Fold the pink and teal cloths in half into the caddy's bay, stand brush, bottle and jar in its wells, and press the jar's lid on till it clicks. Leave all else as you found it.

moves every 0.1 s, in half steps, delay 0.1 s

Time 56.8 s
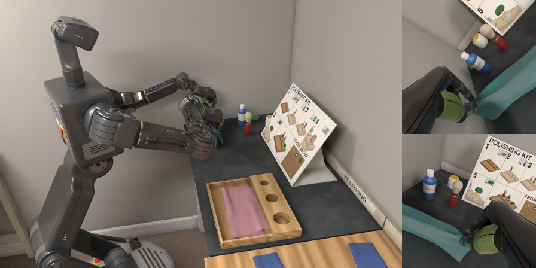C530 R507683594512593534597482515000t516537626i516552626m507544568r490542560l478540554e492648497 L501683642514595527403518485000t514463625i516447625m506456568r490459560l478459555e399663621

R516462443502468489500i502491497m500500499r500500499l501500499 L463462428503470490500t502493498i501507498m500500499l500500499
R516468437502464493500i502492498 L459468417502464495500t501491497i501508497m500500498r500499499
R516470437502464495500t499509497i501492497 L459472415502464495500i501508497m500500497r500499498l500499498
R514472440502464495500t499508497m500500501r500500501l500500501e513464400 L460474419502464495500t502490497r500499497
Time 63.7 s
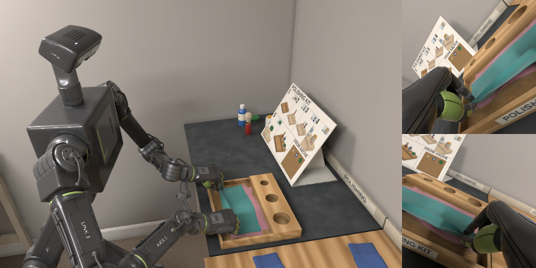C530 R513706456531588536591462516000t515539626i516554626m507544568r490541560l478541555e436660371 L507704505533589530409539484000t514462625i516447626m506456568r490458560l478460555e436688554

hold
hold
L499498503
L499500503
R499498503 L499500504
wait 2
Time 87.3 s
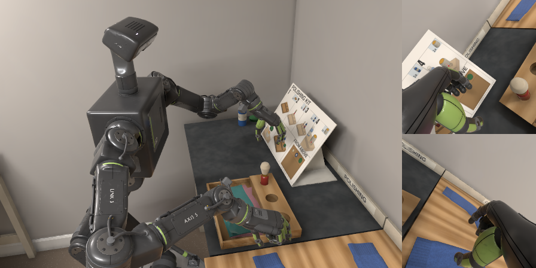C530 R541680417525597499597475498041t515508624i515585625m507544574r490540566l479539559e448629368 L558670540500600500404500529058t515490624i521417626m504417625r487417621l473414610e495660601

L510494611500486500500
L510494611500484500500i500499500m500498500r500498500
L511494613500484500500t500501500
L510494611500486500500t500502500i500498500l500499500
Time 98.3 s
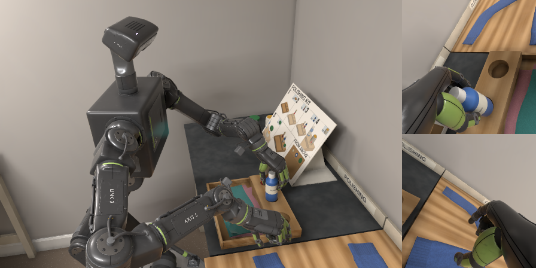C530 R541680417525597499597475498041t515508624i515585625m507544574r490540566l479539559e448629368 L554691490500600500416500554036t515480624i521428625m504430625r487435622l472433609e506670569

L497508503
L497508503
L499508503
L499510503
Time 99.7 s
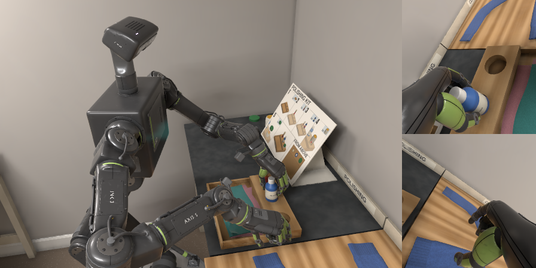C530 R541680417525597499597475498041t515508624i515585625m507544574r490540566l479539559e448629368 L554696490500600500416500554037t515480624i521427625m504429625r487435622l472433609e504672569

Lt500504500i500496500m500496500r500495500l500495500
Lt500506500i500494500m500492500r500489500l500487500
Lt500503500r500489500
Li500499500m500497500
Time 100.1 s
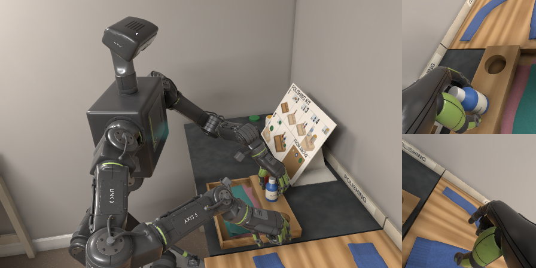C530 R541680417525597499597475498041t515508624i515585625m507544574r490540566l479539559e448629368 L554696490500600500416500554049t515485624i521421625m503423625r487426622l472423610e504672570

hold
hold
L499482503t500504500i500496500m501496500r500495500l500495500
L499464503
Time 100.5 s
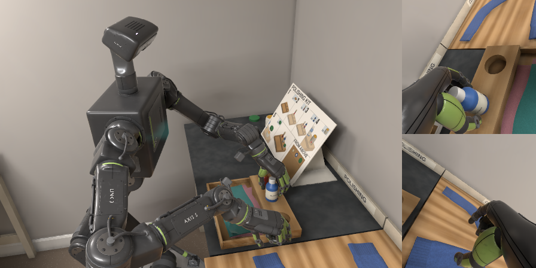C530 R541680417525597499597475498041t515508624i515585625m507544574r490540566l479539559e448629368 L554696490500600500416500554050t515486624i521421625m503421625r487421622l472419610e504671569

L501438502500500500500
L502418506m500499500
L507414521500496500500e534460500
L515424541500492500500m500499500
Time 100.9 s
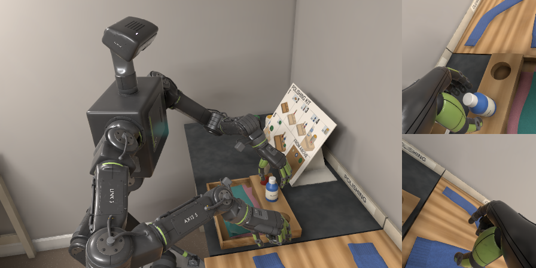C530 R541680417525597499597475498041t515508624i515585625m507544574r490540566l479539559e448629368 L555682491500600500415500553057t514489624i521417625m504417625r487417622l472414610e510665569

L518446568500488500500
L515464588501486502500t501501500i500499500m500499500r500499500l501499500
L509480601501484502500m500499500
L504486605500484500500t500502500i500498500m500498500r500498500l500498500
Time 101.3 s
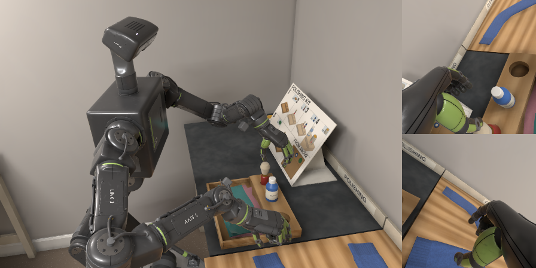C530 R541680417525597499597475498041t515508624i515585625m507544574r490540566l479539559e448629368 L558671506500600500411500545059t515490624i521416625m504416625r487416622l472414609e509661580

L501488608500484500500
L501488608500484500500t500502500m500498500r500498500l500499500
L500490606500484500500
L500490606500482500500t500502500i500498500r500498500l500499500
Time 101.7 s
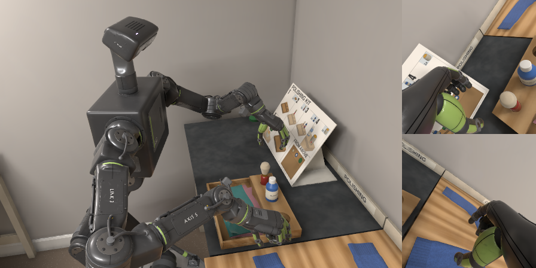C530 R541680417525597499597475498041t515508624i515585625m507544574r490540566l479539559e448629368 L559669529500600500406500534062t515492624i521415625m504414625r487414622l472412609e501659596

L501488608500482500500t500501500m500499500
L500488606501484502500t500502500m500498500l500499500
L499488609501484502500t500501500
L500490606500484500500t500502500i499498500r500498500l500498499
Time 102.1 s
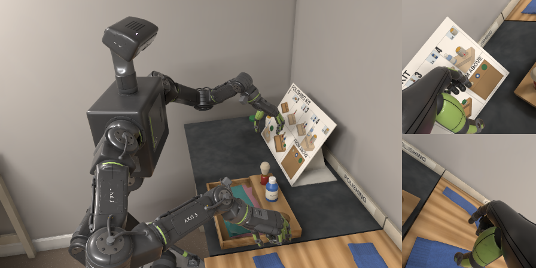C530 R541680417525597499597475498041t515508624i515585625m507544574r490540566l479539559e448629368 L559667553500600500402500521066t515493624i522413625m504413625r487413622l472411609e490654610

L500490606500482500500m500499500
L498488607500482500500t500502500i500498500m500498500
L498488607502484499500m500499500
L500488606502484499500i500499500m500499500r501499500l499496499
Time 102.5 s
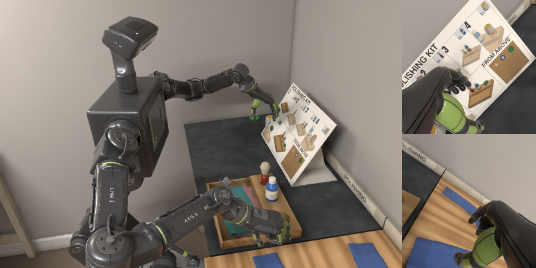C530 R541680417525597499597475498041t515508624i515585625m507544574r490540566l479539559e448629368 L559665573500600499400500510069t515495624i521411625m504411625r487411622l473412610e481649619

L500488606500482500500t500501500i500499500m500499500
L500490606500482500500t500501500i500499500r500498500l500496499
L507498602500482500500t500501500m500499500l500498499
L516510596502484499500
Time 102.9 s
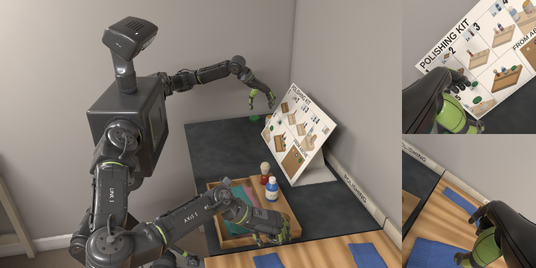C530 R541680417525597499597475498041t515508624i515585625m507544574r490540566l479539559e448629368 L560663599500600500400500496071t515496624i521410626m504410625r488409622l473409608e469639627

L529526587503484501500
L540538581502484499500
L547546577502482499500
L550550573500482500500
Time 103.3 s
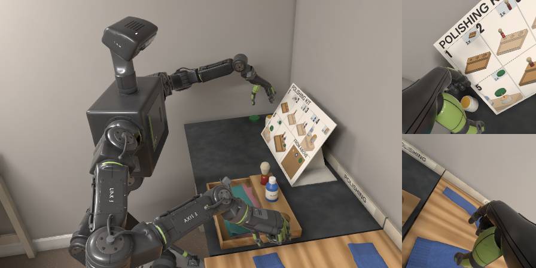C530 R541680417525597499597475498041t515508624i515585625m507544574r490540566l479539559e448629368 L566668616500600500401500485072t515496624i521410626m504410625r487409622l473411609e470640627

L552550573502484499500
L548550570502484499500
L540554558502486499500
L532558542502490499500
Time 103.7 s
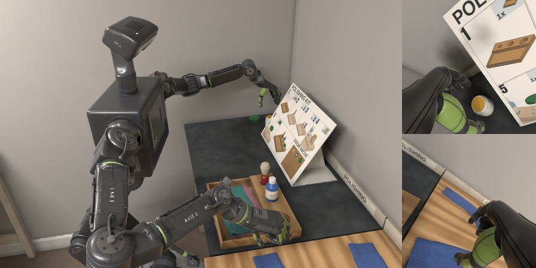C530 R542680417525597499597475498041t515508624i515585625m507544574r490540566l479539559e448629368 L578681635499600499404499471072t515496624i521410626m504410625r487409622l473411609e482647619

L518550521
L506534506
L500516500
hold
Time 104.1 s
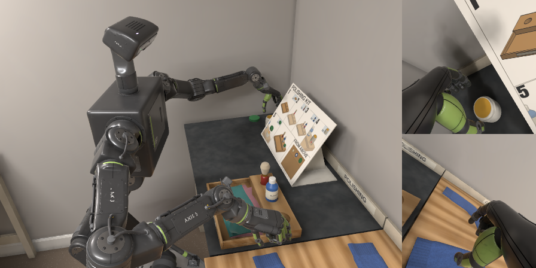C530 R542680417525597499597475498041t515508624i515585625m507544574r490540566l479539559e448629368 L581691640499600499405499468072t515496624i521410626m504410625r487409622l473411609e485649616

hold
hold
hold
hold
L499496496
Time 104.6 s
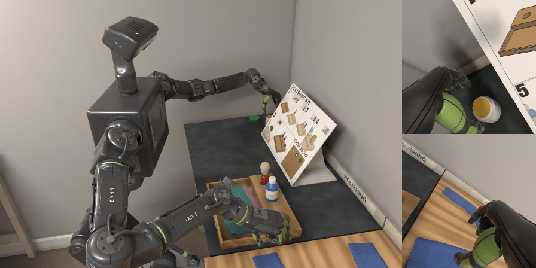C530 R541680417525597499597475498041t515508624i515585625m507544574r490540566l479539559e448629368 L581691640499600500405499468072t515496624i521410626m504410625r487409622l473411609e485649616

L498496494
hold
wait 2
L497500499
L496504499
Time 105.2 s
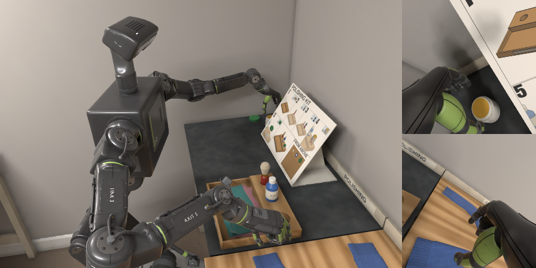C530 R541680417525597499597475498041t515508624i515585625m507544574r490540566l479539559e448629368 L581691639499600500405499468072t515496624i521410626m504410625r487409622l473411609e485650616

L494512500
L494520500t500499500r500502500l499498499
L496532499t500494500i500502500m500502500
L497540499t500495500i500504500m500505500r500504500l499502500
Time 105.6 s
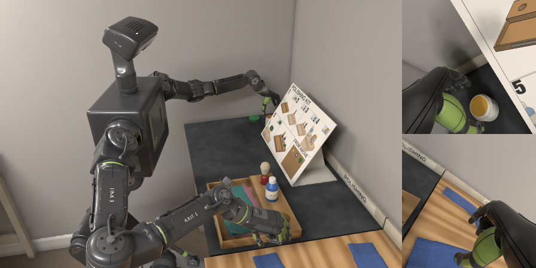C530 R541680417525597499597475498041t515508624i515585625m507544574r490540566l479539559e448629368 L581695639499600500405499468071t515496624i521410626m504410625r487410622l473412609e484651616

L497532499t500488500i500511500m500512500r500512500l500509500
L497518499t500489500i500511500m500512500r500512500
L497506499t500489500i500511500m500512500r500512500l500505498
Lt500503500i500512500m500512500r500512500l499507499
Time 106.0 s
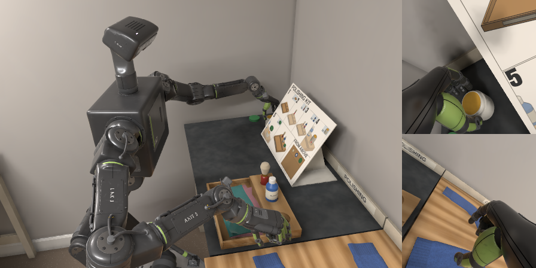C530 R542680417525597499597475498041t515508624i515585625m507544574r490540566l479539559e448629368 L580701639499600500405499468049t515485625i521421626m504422625r487422622l473421610e484653615

Lt501496500i500503500m500501500r500504500l499504500
Lt501492499i500501499
Lt501488499i500502499m500500499r500501500l500503500
hold
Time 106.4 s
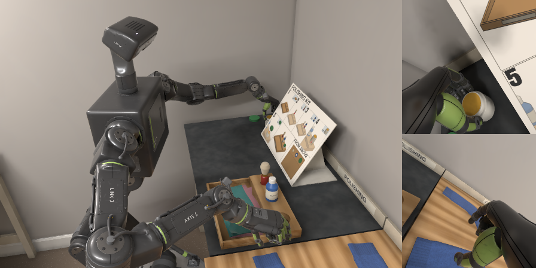C530 R541680417525597499597475498041t515508624i515585625m507544574r490540566l479539559e448629368 L580701639499600500405499468047t515486625i521424625m504425625r487428622l472426609e484653615

hold
hold
L500490500t500490499m500502500
L498474501
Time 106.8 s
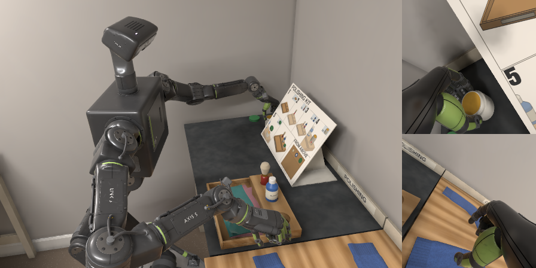C530 R541680417525597499597475498041t515508624i515585625m507544574r490540566l479539559e448629368 L580701639499600500405499468045t515485625i521425625m504425625r487430622l472429609e484653615

L493446498t500491499i500505500m500503500r500501500l500501500
L488418496501504497500t501491499i500507499m500505499
L480400492499508498500t501489499i499508499r500501500
L474392488500512500500t501487498i499508499m500505499r500501500l500501500
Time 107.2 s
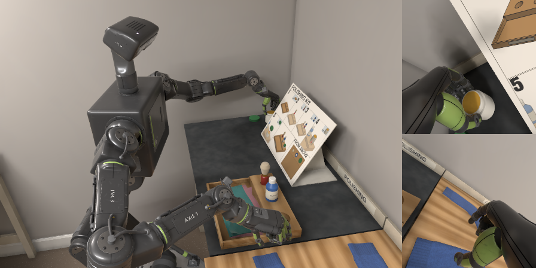C530 R542680418525597499597475498041t515508624i515585625m507544574r490540566l479539559e448629368 L579688639500600500405500470043t515483625i521425626m504425626r487431622l472429609e481648619

L474394482500512500500
L475404473500512500500t501484497i500509498m500506498r500501500
L481428452498512501500t501483497i500510498m501507498r500501500l501501500
L487452428498512501500
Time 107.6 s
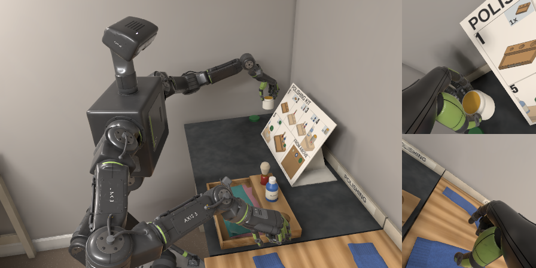C530 R541680417525597499597475498041t515508624i515585625m507544574r490540566l479539559e448629368 L574667633500600500402501479042t515483624i521425626m504425626r487432622l472430609e478641624

L494478407500512500500t501481496i500511498m500508498l500501500
L497492393500512500500
L497498386498514501500t501479496i499512498
L498496388500514500500t501478496i499513498m501509498
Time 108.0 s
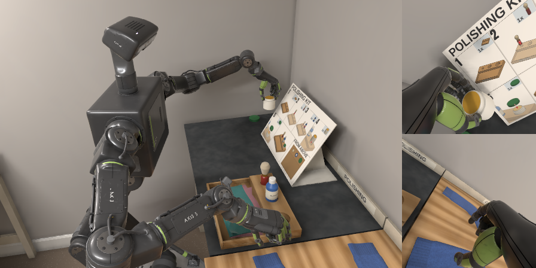C530 R542680417525597499597475498041t515508624i515585625m507544574r490540566l479539559e448629368 L573664613500600500401500488042t515482624i521425626m504425626r487433622l472431609e480644622

L498498388500512500500t502477495i499514498
L498498388498512501500
L498498388498512501500t502475494i499516497m500510497
L498498388500512500500
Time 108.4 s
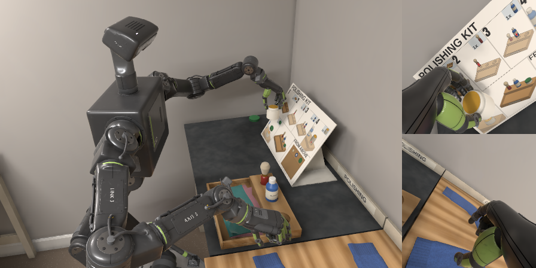C530 R542680417525597499597475498041t515508624i515585625m507544574r490540566l479539559e448629368 L573664588500600500400500497042t515482624i521425626m504425626r487433622l472431609e487649615

L496498389500514500500t502473493i499517496m501511497
L496498389500514500500
L498498388498512501500t503471492i500518496m501512496
L499498390498512501500
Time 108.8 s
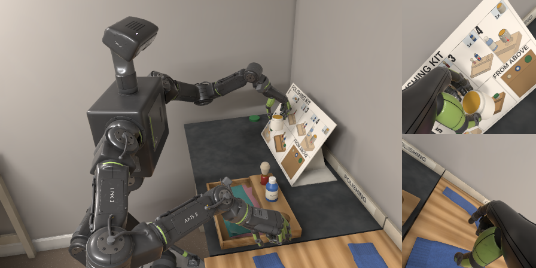C530 R541680417525597499597475498041t515508624i515585625m507544574r490540566l479539559e448629368 L573664564500600500400500507042t514482624i521425626m504425626r487433622l472431609e498653605

L496498389499514498500t503469491i499519495
L496498389499514498500
L497498391500512500500t503467490i499520495m500513496
L497498391500512500500t504466490i499521495
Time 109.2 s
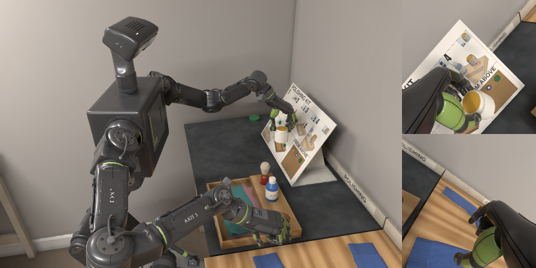C530 R541680417525597499597475498041t515508624i515585625m507544574r490540566l479539559e448629368 L573665539500600500401500517041t514481624i521425626m504425626r487433622l472431609e507656591

L499498390500512500500t504465489m501514496
L497498391500512500500
L497498391499512498500t504463488i499523494m501515495e533492426
L497498391499512498500t504462487
